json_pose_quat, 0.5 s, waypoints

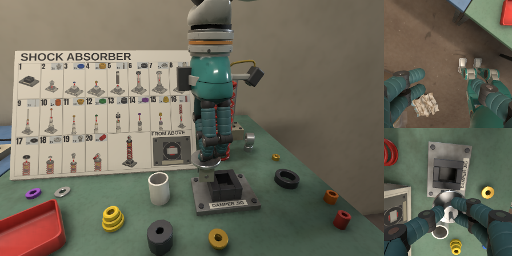R 373 -237 117, 1 -1 -100, -92 38 -1, 9, tips 0 -13 145, 12 12 146, -12 15 147. L 318 301 311, 0 0 -100, 0 -100 0, 60, tips 0 39 145, 12 -38 146, -12 -38 146. Base. Head -38 25. Camera 180 -57 275, 72 -56 -42, -61 -79 0
{"right": {"position": [0.373, -0.237, 0.117], "rotation": [0.001, -0.556, 0.831, -0.004], "gripper": 0.009, "thumb": [0.000, -0.013, 0.145], "index": [0.012, 0.012, 0.146], "middle": [-0.012, 0.015, 0.147]}, "left": {"position": [0.318, 0.301, 0.311], "rotation": [0.001, -1.000, 0.001, 0.000], "gripper": 0.060, "thumb": [0.000, 0.039, 0.145], "index": [0.012, -0.038, 0.146], "middle": [-0.012, -0.038, 0.146]}, "base": [0.000, 0.000, 0.000], "head": [-0.658, 0.431]}

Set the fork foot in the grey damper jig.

{"right": {"position": [0.371, -0.243, 0.114], "rotation": [-0.001, -0.556, 0.831, 0.000], "gripper": 0.000, "thumb": [0.000, 0.005, 0.136], "index": [0.012, -0.002, 0.140], "middle": [-0.012, -0.004, 0.139]}, "left": {"position": [0.319, 0.301, 0.311]}}
